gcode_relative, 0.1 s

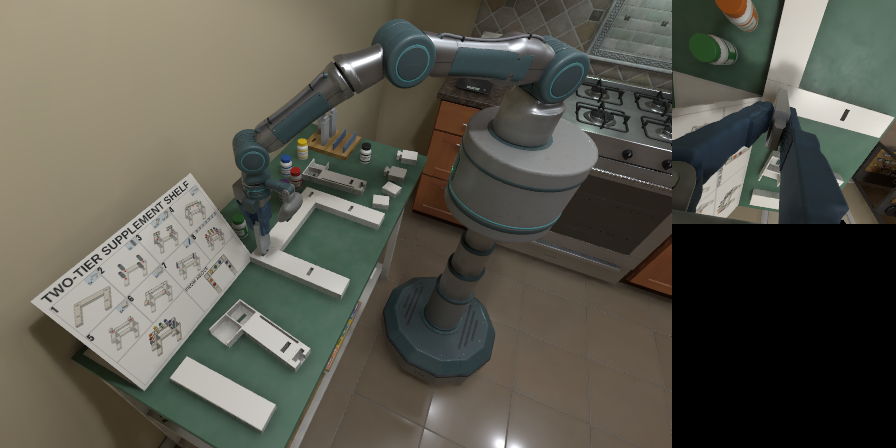R 560 509 135, -1 0 -100, -100 -3 1, 15. Base. Camera 115 1016 844, 29 -63 -72, -89 -45 4

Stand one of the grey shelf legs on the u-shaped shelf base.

G91 G1 X0.0 Y0.8 Z-2.7 A0.0 B0.0 C0.0 S0.4
